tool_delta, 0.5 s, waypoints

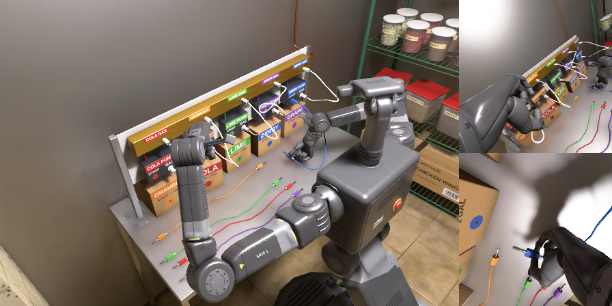R 213 1057 1194, -80 48 -36, 37 87 33, 3, tips 17 33 107, 20 58 108, 6 45 63, -10 43 56, -22 41 51. L -93 647 808, 19 88 43, 14 41 -90, 18, tips 17 -24 106, 17 -70 108, 6 -43 74, -10 -40 66, -22 -39 59. Base. Camera 1103, -4 64 77, 100 6 0

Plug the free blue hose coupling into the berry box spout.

R558505511500500500497t503516491i501484491m500500500r500500500l500500500 L499500500500500500501t499501500i500500500m500500499r500500500l500500500 B500500500
